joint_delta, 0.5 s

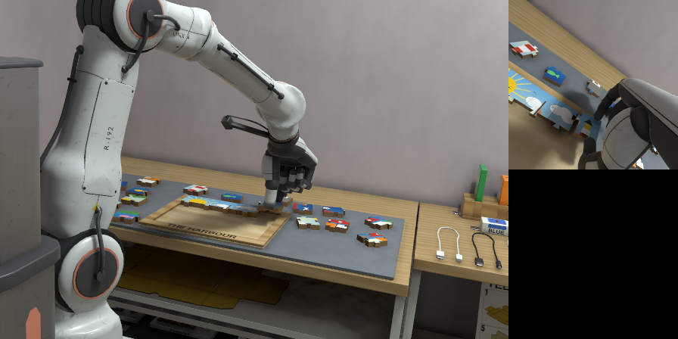R joints 23 7 109 18 36 -50, 627 -157 42, 1 2 -100, 100 -2 1, 23, tips 24 36 155, 24 98 157, 9 64 89, -14 61 80, -31 59 72. Torso joints 310. Base. Camera -592 -445 434, 93 27 -24, 29 -95 8

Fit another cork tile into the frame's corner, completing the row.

R495505500513495495485t501514495i502487495m500500500r500500500l501500500 B500500500
